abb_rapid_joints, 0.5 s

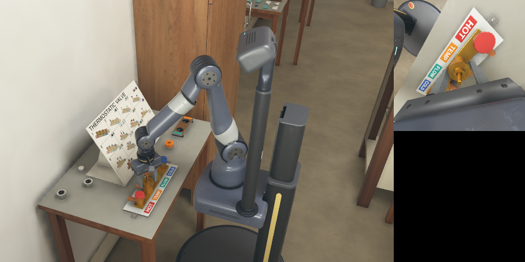R joints -33 24 109 0 47 -112, 349 190 70, 0 0 -100, 57 82 0, 54. Torso joints 485. Base. Camera -205 1280 1218, 25 -77 -59, -95 -32 3
MoveAbsJ [-33.1,23.8,109.2,0.1,47.0,-111.9], vmax, fine, tool0;
g_MoveTo 54.1;
Set_torso [484.8];
Set_base [0.0,0.0,0.0];

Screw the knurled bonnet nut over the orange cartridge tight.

MoveAbsJ [-33.2,23.9,109.0,0.0,47.1,-166.8], vmax, fine, tool0;
Set_base [-0.2,-0.2,0.0];
